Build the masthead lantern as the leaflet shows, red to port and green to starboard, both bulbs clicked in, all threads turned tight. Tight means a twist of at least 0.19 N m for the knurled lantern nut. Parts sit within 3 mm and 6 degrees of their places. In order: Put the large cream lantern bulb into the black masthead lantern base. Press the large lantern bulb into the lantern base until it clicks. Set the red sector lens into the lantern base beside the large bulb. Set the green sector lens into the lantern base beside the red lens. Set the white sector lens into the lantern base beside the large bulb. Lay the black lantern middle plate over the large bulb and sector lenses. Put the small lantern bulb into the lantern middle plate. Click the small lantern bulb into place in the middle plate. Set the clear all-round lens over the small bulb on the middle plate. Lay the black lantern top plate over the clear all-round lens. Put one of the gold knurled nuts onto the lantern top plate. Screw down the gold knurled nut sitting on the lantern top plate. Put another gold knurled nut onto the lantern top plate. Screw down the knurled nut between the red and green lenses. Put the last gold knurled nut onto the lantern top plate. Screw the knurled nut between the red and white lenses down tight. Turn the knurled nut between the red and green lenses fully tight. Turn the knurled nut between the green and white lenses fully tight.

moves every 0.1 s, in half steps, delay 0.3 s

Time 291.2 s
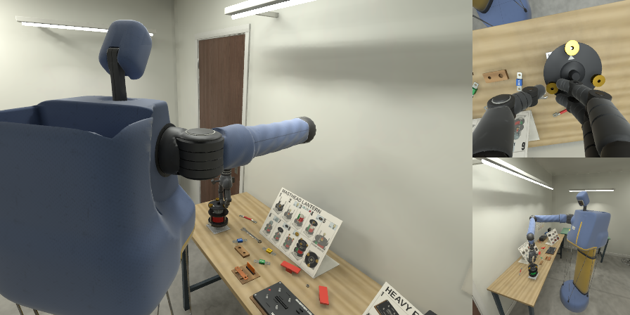C519 R491686596500600500451499587022t500476677i515520678m485522678e572562536

R498500498500402502500
R498496500502404502500
R498498500500408502500
R500496500500406500500
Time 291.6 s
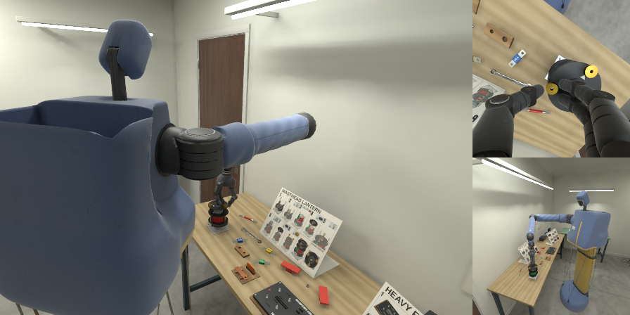C519 R491686596498600500406498535026t500475677i515523678m485524678e572557536

R498498498500402500500
R496500501500402502500
R496502501498402502500e484480513
R498506498498400500500
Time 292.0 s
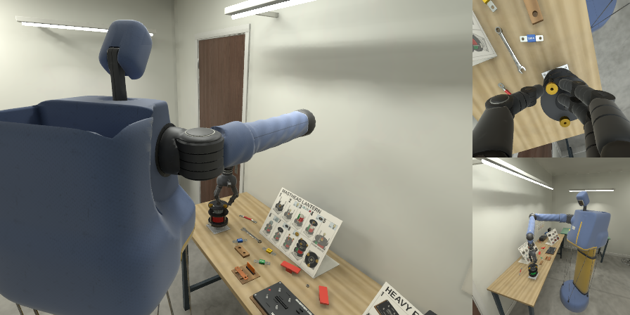C519 R491686596497600498405497468026t500475677i515523678m485524678e571554537

R494506499498398500500
R496508499498422500500
R498506500500462500500t500502500i500499500m500498500
R498504498t500506500i500495500m500494500
